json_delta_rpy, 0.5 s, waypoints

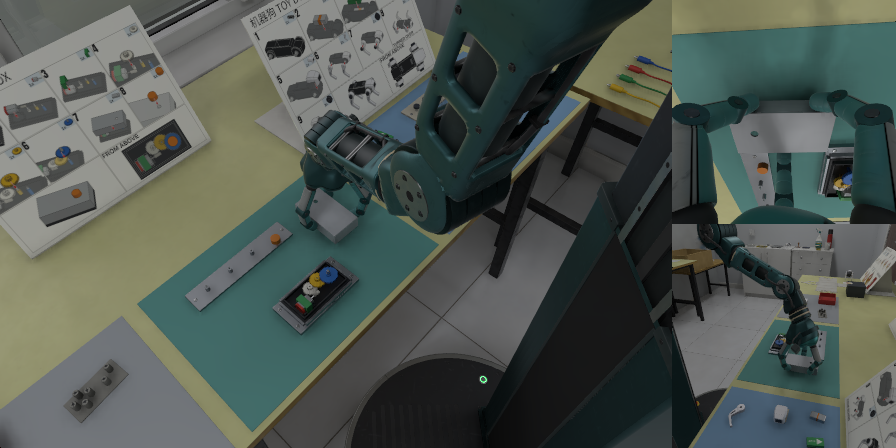R 256 -325 31, 0 0 -100, -24 97 0, 68, tips 0 -38 151, 33 19 151, -43 25 152. Base. Camera 197 265 745, 6 -61 -79, -100 -1 -7

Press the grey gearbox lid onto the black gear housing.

{"arm": {"position": {"x": 6.9, "y": 78.0, "z": 41.6}, "rotation": {"roll": 0.2, "pitch": 0.0, "yaw": -37.5}, "grip": 0.36, "thumb": {"thumb_x": 0.0, "thumb_y": 4.3, "thumb_z": -0.9}, "index": {"index_x": -15.0, "index_y": -6.0, "index_z": -4.0}, "middle": {"middle_x": 20.0, "middle_y": -10.0, "middle_z": -4.0}}, "base": {"forward": -0.2, "left": 0.0, "turn_left": 0.0}}
